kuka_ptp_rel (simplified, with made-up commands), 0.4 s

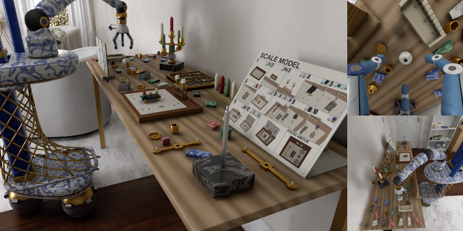R joints -36 57 -4 63 6 62 12, 548 322 889, -2 3 -100, 95 32 -1, 96, tips 0 -56 147, 49 28 147, -48 28 147. Torso joints 538. Base. Camera 84 -1609 1231, 36 84 -40, 92 -40 0

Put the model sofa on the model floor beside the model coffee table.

PTP_REL {A1 -0.99, A2 -2.08, A3 -0.23, A4 3.20, A5 -0.25, A6 -1.64, A7 0.72}
GRIP(96.2)
SET_base({forward 2.7, left 16.9, turn_left -0.25})
